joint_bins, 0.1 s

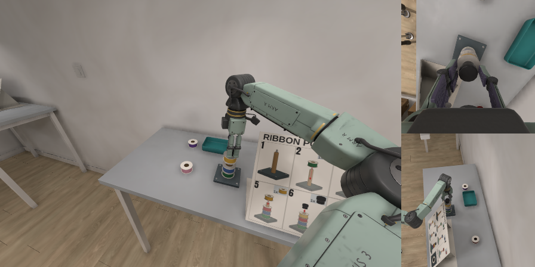R joints 56 116 -75 94 -63 101 123, 706 -27 154, 0 0 -100, 98 18 0, 46. Torso joints 550. Base. Camera 245 16 485, 85 15 -50, 18 -98 0

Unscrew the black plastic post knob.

128 128 128 128 128 128 128 97 128 128 128 128
